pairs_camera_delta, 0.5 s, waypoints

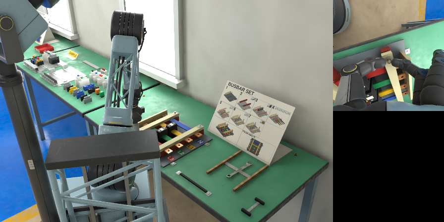R -178 110 1834, -4 76 65, -40 -61 69, 13, tips 0 -19 157, 30 118 163, 0 17 160, -30 117 164. Base. Camera 1066, -4 -87 -49

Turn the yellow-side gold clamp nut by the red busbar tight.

position x=+0 y=-1 z=+1 rotation rx=-2.0 ry=-37.8 rz=-21.2 grip=+1 thumb thumb_x=+0 thumb_y=+0 thumb_z=+1 index index_x=+0 index_y=+7 index_z=-6 ring ring_x=+0 ring_y=+7 ring_z=-6 | base forward=+0 left=+0 turn_left=+0.0
